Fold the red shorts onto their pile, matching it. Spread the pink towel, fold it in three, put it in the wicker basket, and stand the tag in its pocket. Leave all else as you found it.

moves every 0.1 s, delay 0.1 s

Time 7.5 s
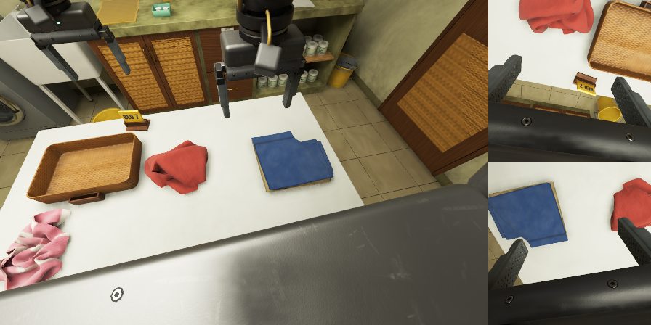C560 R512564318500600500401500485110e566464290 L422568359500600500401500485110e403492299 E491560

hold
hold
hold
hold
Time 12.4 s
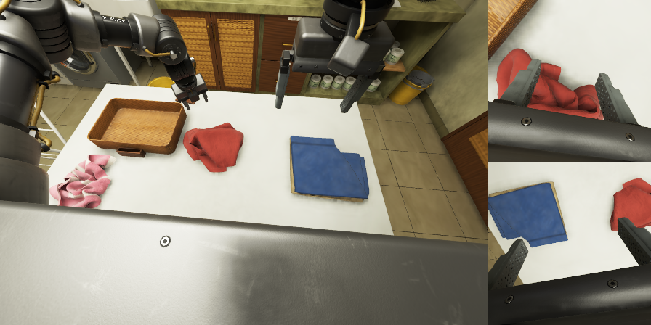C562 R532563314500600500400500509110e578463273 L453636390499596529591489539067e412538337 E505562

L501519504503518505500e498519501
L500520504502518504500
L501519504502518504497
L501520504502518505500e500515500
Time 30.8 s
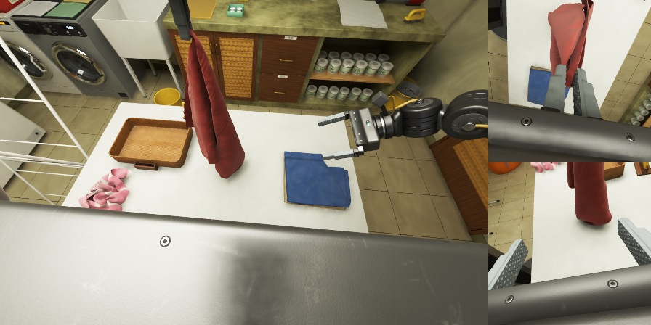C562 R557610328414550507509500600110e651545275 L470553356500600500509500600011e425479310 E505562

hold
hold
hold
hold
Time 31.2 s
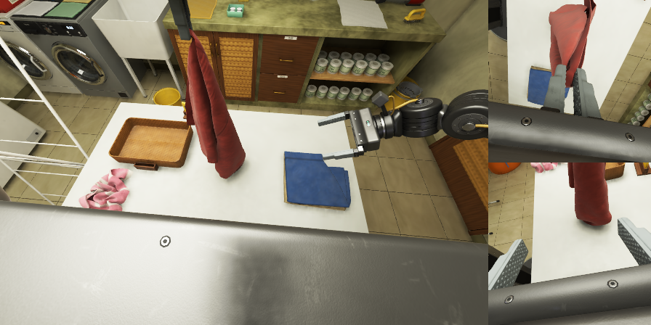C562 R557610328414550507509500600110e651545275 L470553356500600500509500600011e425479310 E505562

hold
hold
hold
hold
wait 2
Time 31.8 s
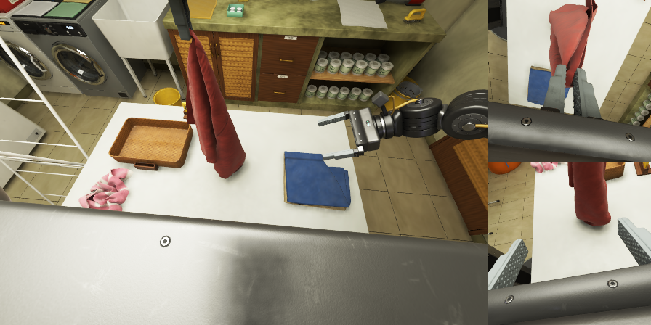C562 R557610328414550507509500600110e651545275 L470553356500600500509500600011e425479310 E505562

hold
hold
hold
hold
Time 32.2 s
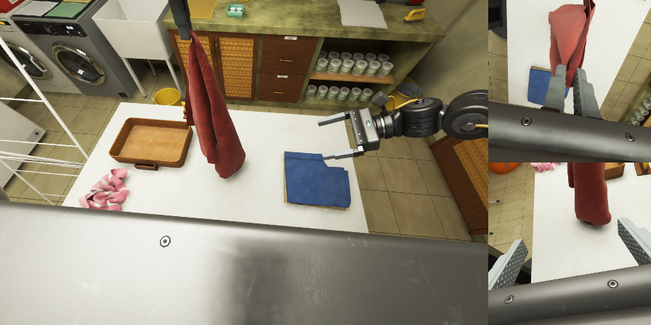C562 R557610328414550507509500600110e651545275 L470553355500600500509500600011e425479310 E505562

hold
hold
hold
hold
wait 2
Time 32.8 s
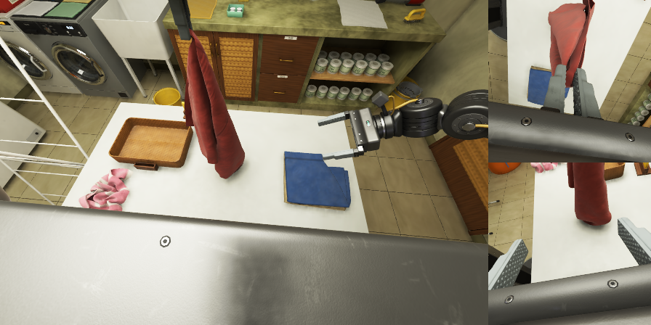C562 R557610328414550507509500600110e651545275 L470553356500600500509500600011e425479310 E505562

hold
hold
hold
hold
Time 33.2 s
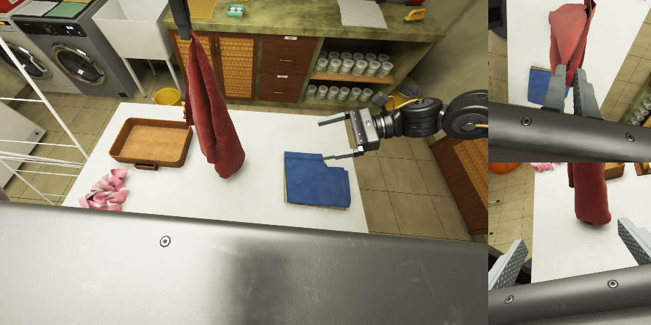C562 R557610328414550507509500600110e651545275 L470553356500600500509500600011e425479310 E505562

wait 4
R500498500500500501500 L500496499500506500500
R499496501500500502497 L501493499500514500500
R499495501500500503500 L501491499500518499500
R499495501500500504500 L502491498500519499500
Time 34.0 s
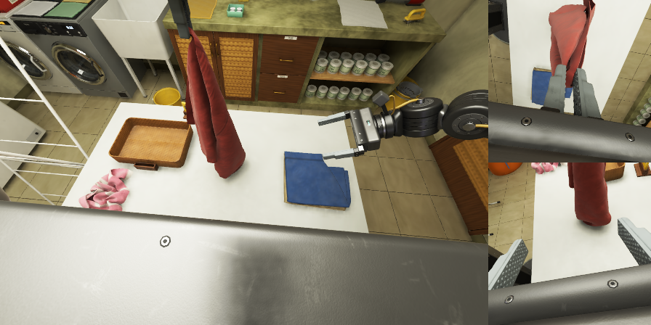C562 R557609328413549507509500600110e651545274 L470552355500600500517500599011e426479309 E505562

R499495501501500504497 L501492499500518500500
R499495501501500503500 L501492499500518500500
R499495501500500503500 L501492499500518500500
R499495501500500503497 L501491499500519500500
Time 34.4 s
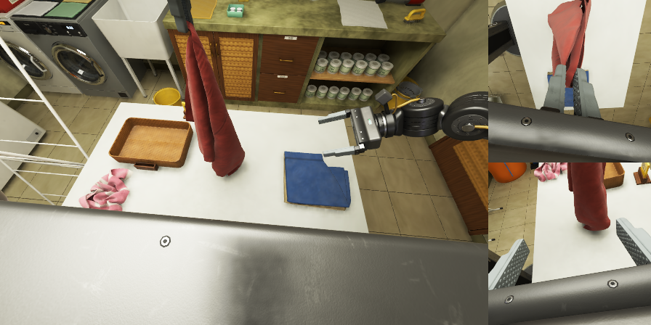C562 R556607329411545508508500600107e652546274 L471550355500600500541500591011e427476307 E505562

R499495501500500503500 L501491499500519500500
R500494500500500503500 L501491498500518500500
R499494500500500503500 L501492498500518500500e508492491
R499495501501500503497 L501492498500518500500
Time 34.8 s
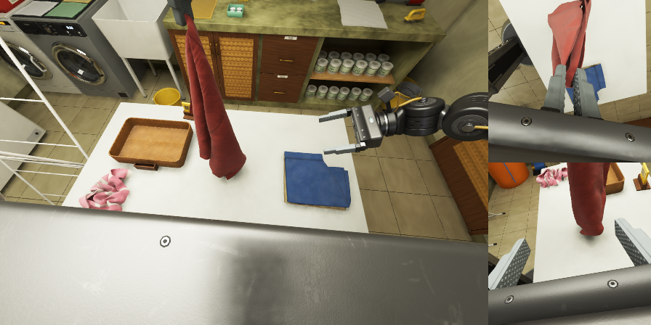C562 R556605329409541507508500600104e652546273 L471546355500600500563500578011e429474304 E505562

R499495501501500503500 L501491499500519500500
R499495501500500503500 L501491499500519500500e504498498
R499495501500500503500 L501491499500518500500
R499495501500500504500 L501492499499518500500
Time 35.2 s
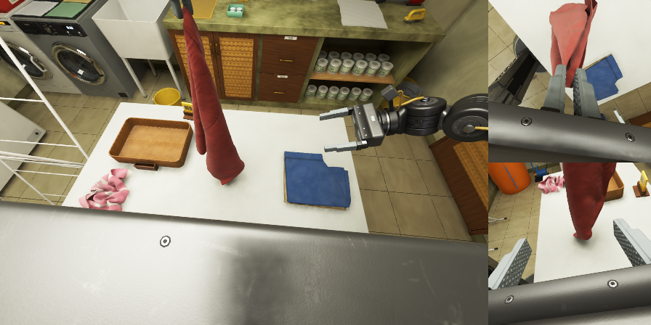C562 R556603330408538508508500600101e652547273 L472543355500600500581500559011e431472301 E505562

R499495501 L501492499499518500500
R499495500500500503496 L501492499500518500500
R499495500501500503500 L502491498500518500500
R499495500501500504495 L501491499500519500500e505497496
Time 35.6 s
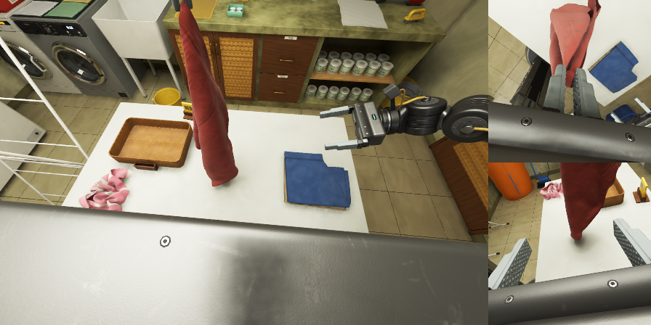C562 R556601330406534508508500600101e652548272 L472541354500600499593500538011e434470299 E505562

R499495501500500504500 L501491499500519500500e504498498
R499495501500500503500 L501493499500519500500e503500499
R499494502500500503500 L501494499500518500500
R499495501500500503500 L500496499500518500500
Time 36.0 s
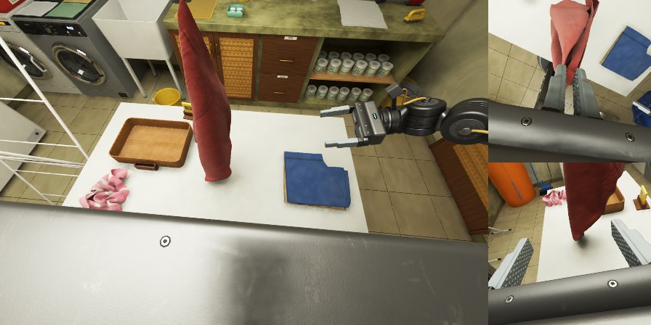C562 R555599330405529508508500600096e652549272 L473538354500600500599500513010e435470298 E505562

R500495501500500503500 L500496499500519500500
R500495500501500503496 L501497498500519500500e501500500
R499495501501501503500 L501497499500519500500
R499495501500501503497 L501497499500519500500
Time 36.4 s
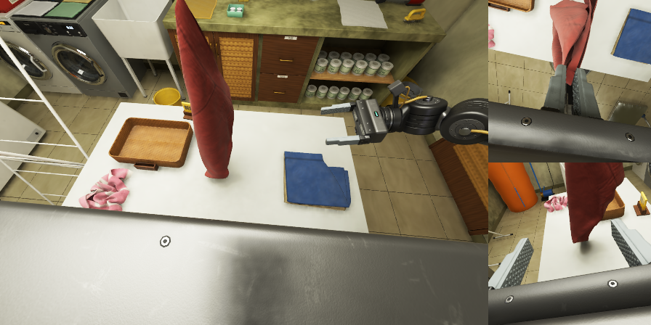C562 R555597331404525508508500600094e652550272 L473536354500600500599500487010e436469297 E505562

R499495501500500503500 L501497499500519500500
R500494501500500503500 L501497499500519500500e501500500
R499495500500500503500 L501497498500519500500
R499495501500500504497 L500497499500519500500
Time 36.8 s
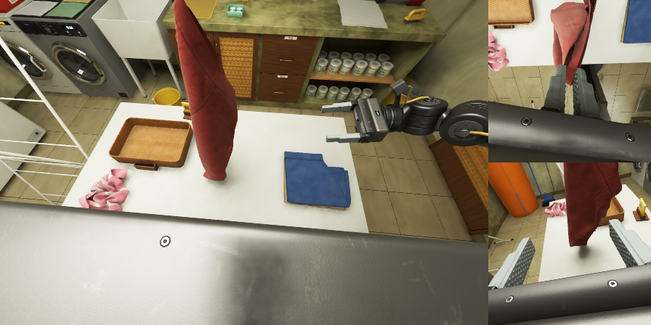C562 R555595331403521509509500600091e652551272 L474535354500600500592500462010e437468297 E505562

R499495501501500504500 L500497499500519500500
R499495501501500503500 L501497499500519500500e502500500
R499494500500500503500 L501497498500519500500
R499495500500500503497 L501497499500519500500
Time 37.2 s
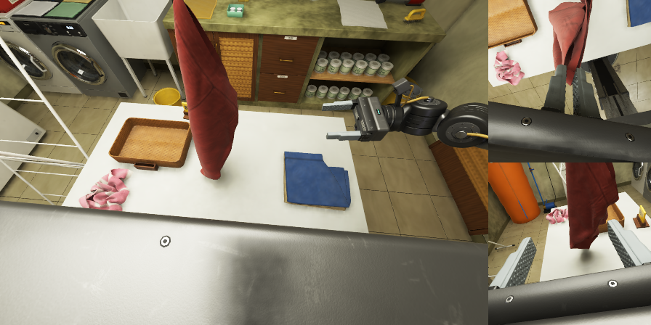C562 R555594332402517509509500600088e652552272 L474535353500600500579500439010e438468296 E505562

R499495501500500503500 L500497499500518500500e503499498
R500495501501500503500 L501497499500518500500
R500495501500500503500 L501497499500519500500
R500495501500500503500 L501497499500519500500e502500499
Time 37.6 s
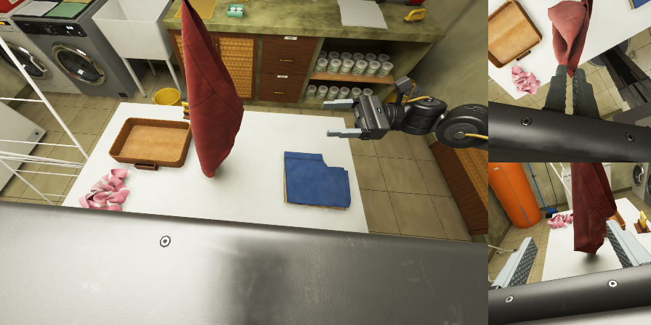C562 R554592332401513509509500600085e652553272 L474534353500600500561500421009e438468296 E505562

R499495501500500503500 L501497499500519500500
R499495501501500503496 L501497499500519500500
R499494501501500504500 L501497499500519500500e501499498
R499494500500500504495 L501497498500519500500
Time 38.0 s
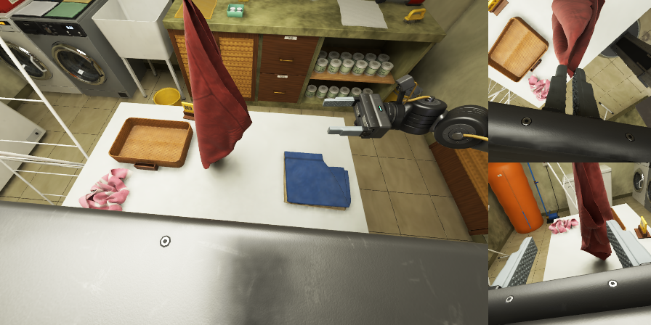C562 R554590333401509509509500600085e652554272 L475533353500600500539500408009e440467295 E505562

R499495500500500503500 L501497499500519500500e500501502
R499495501500500503500 L500497499500518500500
L500498499500511500500
L500499499500505500500
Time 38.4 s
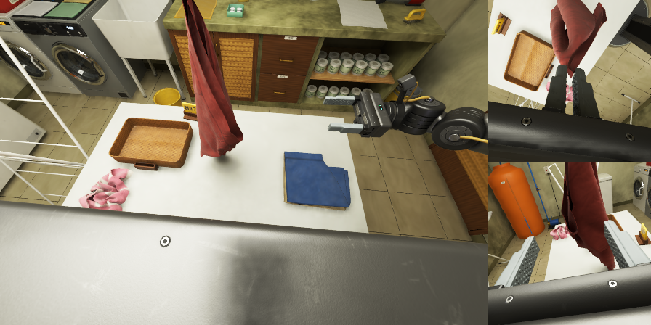C562 R554588333400504509509500600080e652555272 L475532353500600500514500401009e440468295 E505562

hold
hold
hold
hold
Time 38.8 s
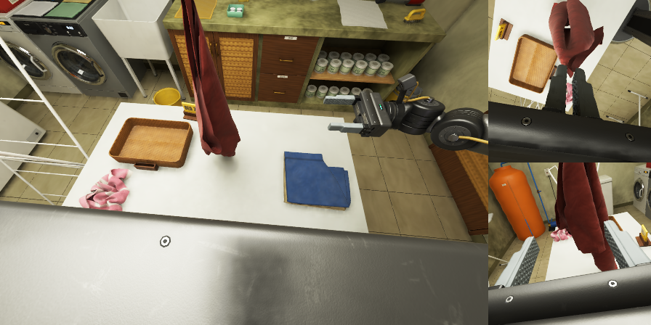C562 R554588333400503509509500600080e652555272 L475532353500600500509500400009e440467295 E505562

hold
hold
hold
hold
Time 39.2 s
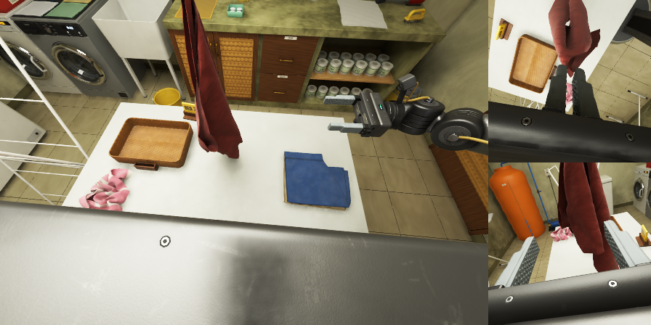C562 R554588333400503509509500600080e652555272 L475532353500600500509500400009e440467295 E505562

hold
hold
hold
hold
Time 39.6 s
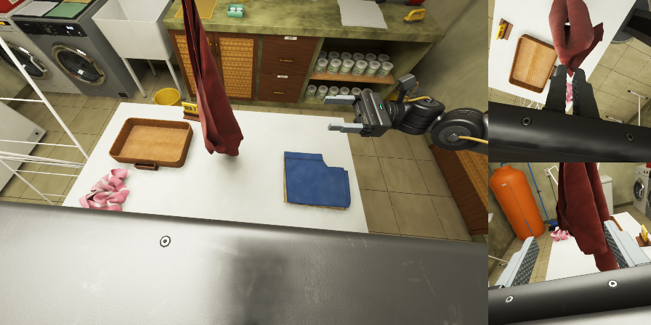C562 R554588333400503509509500600080e652555272 L475532353500600500509500400009e440467295 E505562

hold
hold
hold
hold
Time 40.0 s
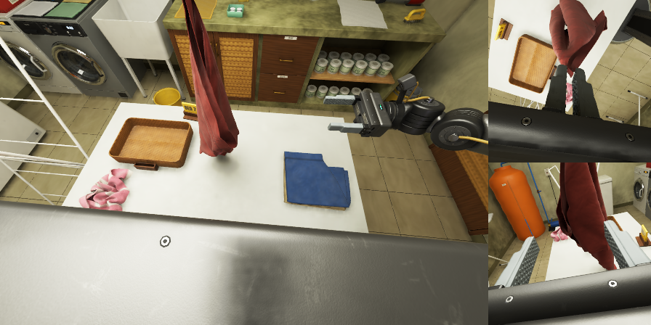C562 R554588333400503509509500600080e652555272 L475532353500600500509500400009e440467295 E505562

hold
hold
hold
hold
